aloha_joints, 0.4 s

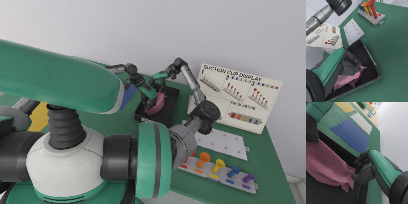R joints 92 52 -67 68 110 -79 -57, 618 -275 63, 0 2 -100, 32 95 2, 36, tips 15 22 124, 21 72 125, 4 72 125, -13 73 122, -28 75 109. L joints 107 -1 -88 73 115 -63 -39, 439 -213 71, 1 0 -100, 32 95 1, 0, tips 14 -39 125, 22 -52 126, 4 -52 126, -13 -47 122, -28 -49 109. Torso joints 161. Base. Camera -124 -155 619, 74 -11 -67, -4 -99 11
[1.871, -0.014, -1.539, 1.279, 2.009, -1.097, -0.686, 0.00, 0.014, -0.039, 0.125, 0.022, -0.052, 0.126, 0.004, -0.052, 0.126, -0.013, -0.047, 0.122, -0.028, -0.049, 0.109, 1.609, 0.904, -1.168, 1.194, 1.929, -1.387, -1.003, 0.37, 0.015, 0.022, 0.124, 0.021, 0.072, 0.125, 0.004, 0.072, 0.125, -0.013, 0.073, 0.122, -0.028, 0.075, 0.109, 0.161, 0.000, 0.000, 0.000]

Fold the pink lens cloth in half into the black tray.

[1.914, -0.025, -1.559, 1.304, 2.023, -1.058, -0.618, 0.00, 0.017, -0.061, 0.117, 0.020, -0.040, 0.121, 0.005, -0.047, 0.123, -0.013, -0.047, 0.122, -0.028, -0.049, 0.109, 1.611, 0.924, -1.159, 1.224, 1.944, -1.414, -1.023, 0.40, 0.015, 0.020, 0.124, 0.021, 0.073, 0.125, 0.004, 0.073, 0.125, -0.013, 0.074, 0.122, -0.028, 0.076, 0.109, 0.160, 0.000, 0.000, 0.000]
